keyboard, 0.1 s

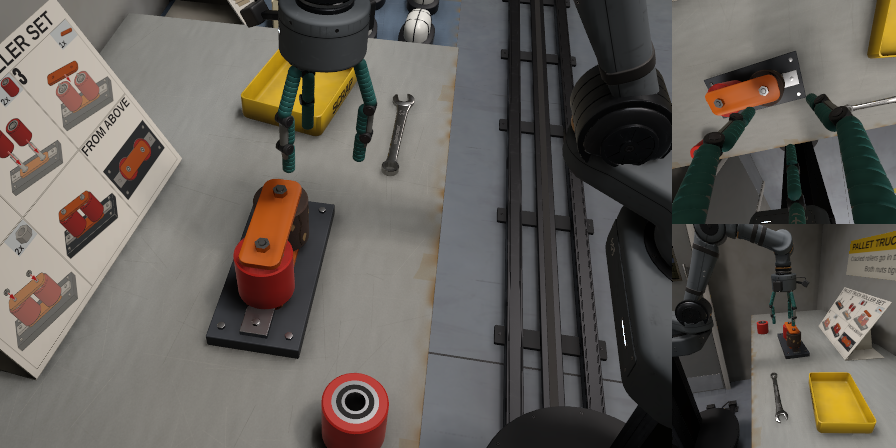R -16 581 680, -4 100 -3, -29 2 96, 90. Base. Camera 757, 1 73 68, 100 -1 0

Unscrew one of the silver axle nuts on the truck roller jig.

> a14 f7 s5 e7 x40
